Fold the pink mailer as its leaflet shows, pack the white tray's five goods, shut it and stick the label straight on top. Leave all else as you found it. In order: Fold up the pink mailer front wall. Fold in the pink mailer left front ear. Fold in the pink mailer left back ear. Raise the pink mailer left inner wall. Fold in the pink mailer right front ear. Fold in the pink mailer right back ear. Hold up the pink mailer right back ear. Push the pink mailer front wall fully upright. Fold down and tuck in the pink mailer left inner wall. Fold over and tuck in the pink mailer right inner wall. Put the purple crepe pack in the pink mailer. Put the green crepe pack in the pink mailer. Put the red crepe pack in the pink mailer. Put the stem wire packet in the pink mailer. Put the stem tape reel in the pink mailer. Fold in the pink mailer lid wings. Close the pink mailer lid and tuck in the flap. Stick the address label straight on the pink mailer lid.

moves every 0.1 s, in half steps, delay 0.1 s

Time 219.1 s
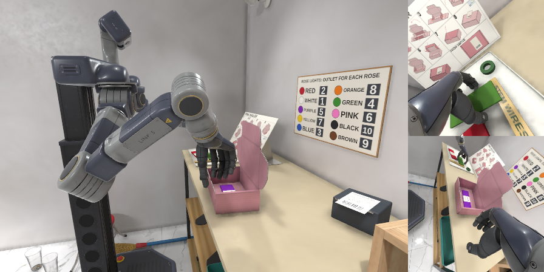C512 R503552371500600500547500588041t515518624i521575626m504575626r488576621l473577609e433545357 L511597557501600494401501485068t515495625i524411626m507411626r490460566l479461560e413540591

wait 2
Lt500497500i500504500m500505500
hold
Lt500497500i500504500m500505500
Lt500497500i500505500m500505500
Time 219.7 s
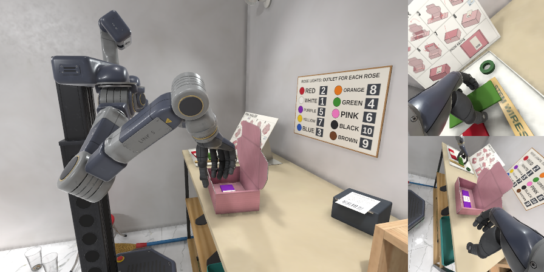C512 R503552371500600500547500588041t515518624i521575626m504575626r488576621l473577609e433545357 L511597557501600494401501485063t515493625i524414626m507415626r490460566l479461560e413540591

Lt499497500m500506500
Lt499497500i500505500m500506500
Lt500497500i500505500m500506500
Lt500501500i500505500m500501500
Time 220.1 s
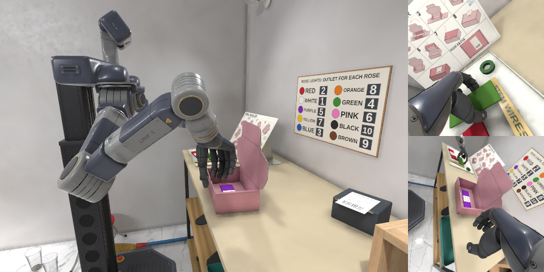C512 R503552371500600500547500588041t515518624i521575626m504575626r488576621l473577609e433545357 L511597557501600494401501485055t515490625i524419626m507421626r490460566l479461560e413540591

Li500505500m500500499
Lt500499500i500501500m500503499
Lt501491499i500502499m500506498r500500499l500499499
Lt501485499i499504499m500508498r500500497l501500497
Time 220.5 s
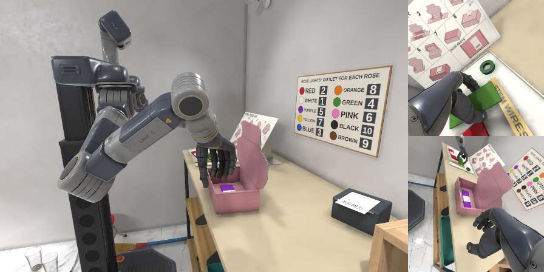C512 R503552371500600500547500588041t515518624i521575626m504575626r488576621l473577609e433545357 L511597557501600494401501485053t515492625i524424626m507423626r490460566l479461560e413540591

L497486501t501484498i499506499l501500497
L497462501t500484498i499508499m499509498r500500497l501500497
L498438493r500500497l501500497
L499418477e523462514
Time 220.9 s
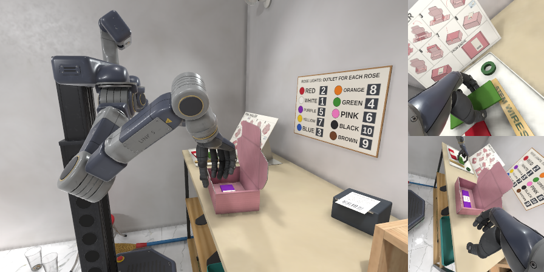C512 R503552371500600500547500588041t515518624i521575626m504575626r488576621l473577609e433545357 L511594558501600494401501485050t515489624i524424625m507424625r490460563l479461557e413539592

L503410448r500500497l500500498e543460510
L505416417502502501500e568466500
L505434392504502501500r500499497l500499498e591474486
L505456379504502501500e604482472
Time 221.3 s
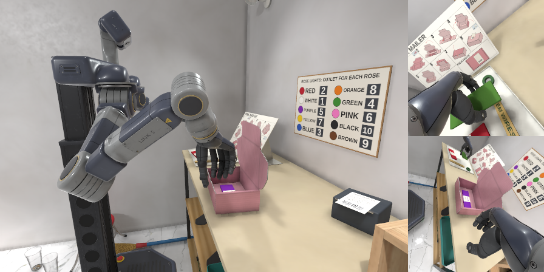C512 R503552371500600500547500588041t515518624i521575626m504575626r488576621l473577609e433545357 L511576547501600495401501485050t515489624i523425625m506424625r490460559l479461554e421531594

L505474373e610490455
L506486369502502501500r499499498l500499499e613494439
L506494369504502501500e611498426
L506496369504502501500e608494410
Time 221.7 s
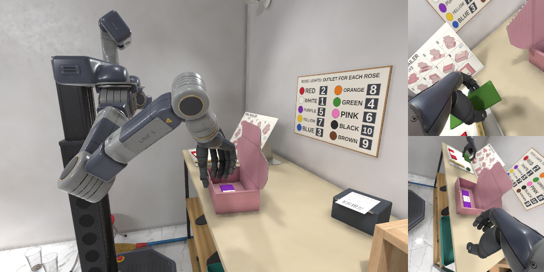C512 R503552371500600500547500588041t515518624i521575626m504575626r488576621l473577609e433545357 L513569519501600497401500487050t515489624i523425625m506424625r490459557l479460552e445529585

L506494369r500498499l500499499e596494403
L506494369503502499500e586490394
L508496370e574490386
L512498371500502500500e560492379
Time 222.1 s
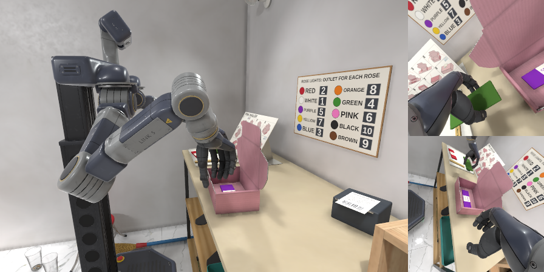C512 R503553371500600500547500588041t515518624i521575626m504575626r488576621l473577609e433545357 L515569491500600500401500488050t515489624i523425625m506424625r490457556l478458551e467527563

L514498372e547488379
L516498370e536486375
L517502373e523486375
L515506379
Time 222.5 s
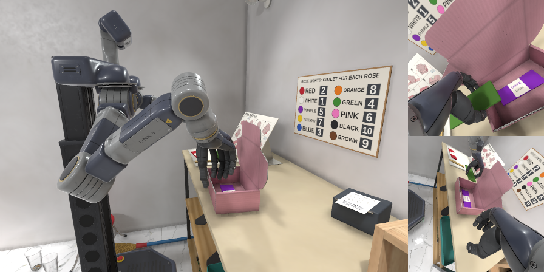C512 R503553371500600500547500588041t515518624i521575626m504575626r488576621l473577609e433545357 L518569466499600500401499488050t515489624i523425625m506424625r490457556l478458551e478524537

L517522394
L519544413
L516560440
L508566469e486520459
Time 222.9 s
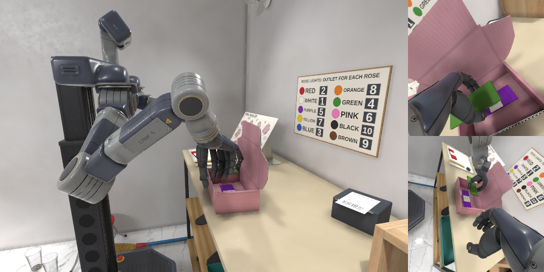C512 R503553371500600500547500588041t515518624i521575626m504575626r488576621l473577609e433545357 L523574438499600500401499488050t515489624i523425625m506424625r490457556l478458551e478524513

L503568491
L499568502
L499562504
L499552502
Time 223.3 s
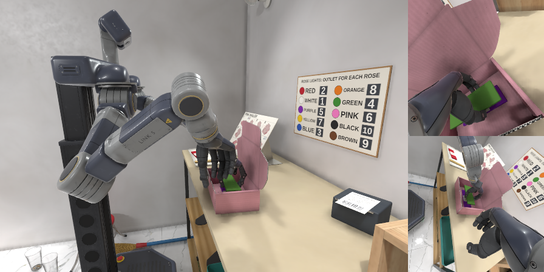C512 R503553371500600500547500588041t515518624i521575626m504575626r488576621l473577609e433545357 L524589434499600500401499488050t515489624i523425625m506424625r490457556l478458551e475530507

L497536501
L497516503
hold
hold
